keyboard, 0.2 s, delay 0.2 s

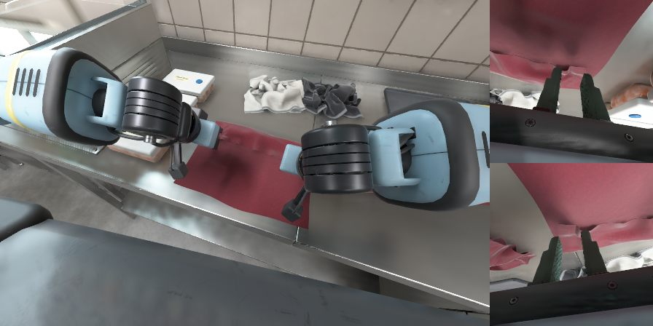R 138 341 227, 17 84 51, -94 -1 33, 26. L -90 337 314, 18 84 52, -94 0 34, 26. Base. Head 12 54. Camera 392, 0 81 58, 100 0 0

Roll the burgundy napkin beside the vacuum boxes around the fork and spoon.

R> a6 r2 s26 k6 j2 z4 L> a13 r1 s24 k6 j2 z7
